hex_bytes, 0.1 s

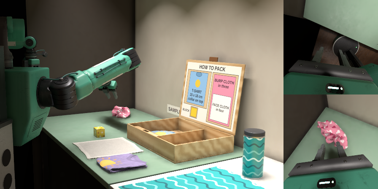R -180 358 2201, 25 77 59, 93 -2 -37, 39. L -598 234 1955, 0 100 0, 66 0 -75, 50. Base. Camera 493, 0 15 99, 100 0 0

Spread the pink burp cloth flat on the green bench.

7B081581C7AE809872A618008008008008008008B0800800800
